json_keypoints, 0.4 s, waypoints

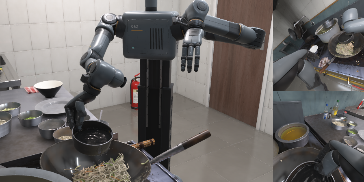R 725 -126 204, 47 15 -87, -17 -95 -26, 0, tips 15 34 123, 23 46 123, 6 51 126, -13 48 121. L 481 237 398, 0 0 -100, -100 0 0, 96, tips 17 13 122, 29 -106 123, 6 -107 125, -18 -107 121. Camera 1516 314 636, -91 -25 -32, -26 97 -1
{"right": {"points": [668.4, -144.8, 308.0, 726.9, -117.0, 206.5, 723.5, -136.0, 201.4], "thumb": [14.6, 33.6, 122.7], "index": [23.4, 46.0, 123.3], "middle": [5.6, 50.7, 125.7], "ring": [-12.7, 48.3, 120.6]}, "left": {"points": [481.5, 237.1, 517.8, 423.3, 237.0, 397.9, 539.3, 237.1, 397.7], "thumb": [16.9, 12.6, 122.0], "index": [29.1, -106.0, 123.5], "middle": [5.6, -106.9, 124.6], "ring": [-18.0, -107.0, 121.0]}}

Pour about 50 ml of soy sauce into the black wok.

{"right": {"points": [659.9, -164.3, 276.3, 724.1, -119.4, 184.8, 720.9, -137.2, 176.1], "thumb": [21.3, 67.1, 106.6], "index": [21.5, 27.7, 113.0], "middle": [5.6, 37.4, 118.4], "ring": [-12.7, 44.3, 118.7]}, "left": {"points": [480.4, 237.0, 518.3, 422.4, 237.0, 398.3, 538.4, 237.0, 398.2]}}
